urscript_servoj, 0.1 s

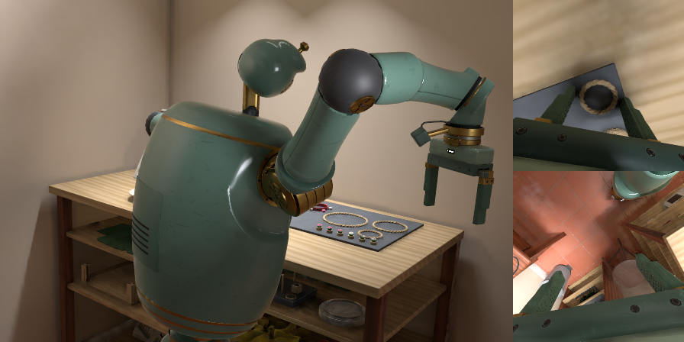R joints 38 136 -15 122 164 -98 42, 324 -422 278, 0 0 -100, 0 100 0, 110. L joints 109 96 -108 112 113 -94 36, 378 504 21, 0 0 -100, 15 99 0, 69. Torso joints 220. Base. Camera -490 -1164 565, 46 86 -22, 88 -47 5
servoj([0.6642, 2.3780, -0.2634, 2.1331, 2.8538, -1.7050, 0.7350]) # right
rq_move(0) # right
servoj([1.9073, 1.6767, -1.8843, 1.9465, 1.9783, -1.6470, 0.6205]) # left
rq_move(95) # left
set_torso([0.220])
set_base([0.000, 0.000, 0.0000])

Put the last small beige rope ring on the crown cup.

servoj([1.9064, 1.6747, -1.8853, 1.9442, 1.9780, -1.6453, 0.6192]) # left
rq_move(187) # left
set_base([0.000, 0.000, -0.0001])
